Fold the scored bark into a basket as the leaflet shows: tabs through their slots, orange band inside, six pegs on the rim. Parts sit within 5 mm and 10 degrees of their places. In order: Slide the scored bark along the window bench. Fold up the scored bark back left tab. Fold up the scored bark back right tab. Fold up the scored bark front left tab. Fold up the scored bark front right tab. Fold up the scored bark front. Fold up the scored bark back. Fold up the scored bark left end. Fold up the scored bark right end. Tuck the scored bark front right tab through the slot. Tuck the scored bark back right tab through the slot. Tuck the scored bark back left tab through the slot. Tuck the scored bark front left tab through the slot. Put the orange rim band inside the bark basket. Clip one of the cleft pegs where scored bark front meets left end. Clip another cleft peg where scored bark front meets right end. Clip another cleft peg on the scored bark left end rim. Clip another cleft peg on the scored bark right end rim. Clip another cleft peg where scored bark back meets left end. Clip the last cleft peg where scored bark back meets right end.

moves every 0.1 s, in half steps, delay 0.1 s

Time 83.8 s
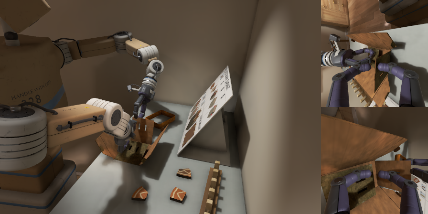C524 R475611424506568573536430562014t500485630i500515630e438550328 L480600438473570433514571569014t500515630i500485631e454539524

R483448458499500498500
R480448443495508493500
R478448430489518488500
R481458426484532491500
R491474426480550506500
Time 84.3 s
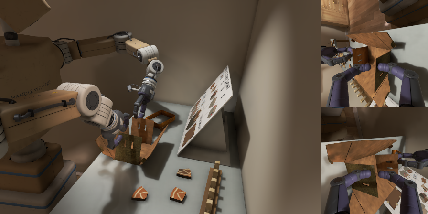C524 R471599408521572566540432561014t500484630i500515630e427541314 L480600438473570433514571569014t500515630i500485631e454539524

R503492430485564527500e483460492
R512508436496574551500
R512526450514572563500
R508540465530566562500
R501554480544562557500
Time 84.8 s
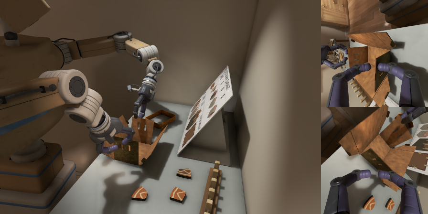C524 R473603392522581555592464517014t500484630i500515630e424541310 L480601438473570433514571569014t500515630i500485631e454539524

R497560492554556550500
R498558508552548540500 L495496493
R503552525538536527500 L493494486
R506542537523522516500e507544510 L489496474
R509528542512508506500 L484498460
